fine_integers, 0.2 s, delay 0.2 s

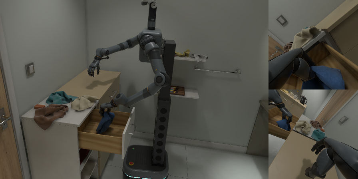R 545 -85 1090, 0 0 -100, 42 91 0, 58, tips 17 10 123, 27 84 124, 6 84 124, -16 84 121. L 373 310 891, 21 -2 -98, -97 8 -21, 2, tips 16 -33 125, 24 -52 125, 6 -52 126, -12 -46 120. Base. Camera 37 1776 1735, 6 -92 -38, -99 -9 5
54526,-8534,109010,6804,30638,24,5764,1707,991,12336,2695,8389,12417,560,8421,12448,-1586,8350,12117,37323,31027,89144,-20274,22024,-2344,250,1574,-3278,12465,2387,-5171,12528,560,-5185,12606,-1250,-4602,11980,0,0,0

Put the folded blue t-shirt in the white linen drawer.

54547,-8518,109002,6778,30637,18,5758,1716,994,12334,2683,8398,12416,560,8327,12375,-1606,8367,12119,34797,31205,86959,-20884,22683,-1115,0,1925,-5765,11598,2302,-3699,11977,560,-4306,12189,-1288,-4494,11947,-1,0,-5
